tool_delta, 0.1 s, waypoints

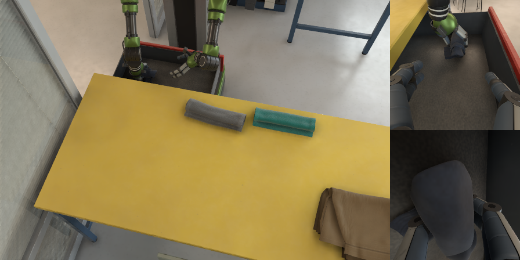R -335 1662 1263, 17 84 51, 26 -54 80, 0, tips 0 -7 143, 12 10 146, -12 11 146. L -146 1540 1207, -81 57 11, 22 14 96, 109, tips 0 64 146, 12 -63 146, -12 -63 146. Base. Camera 2328, -3 88 47, 100 3 0

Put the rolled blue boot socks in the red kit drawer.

R500501500500500500501t500500500i500498499m500500500 L500500500500499500501t500500500i500500501m500500501 B499500500
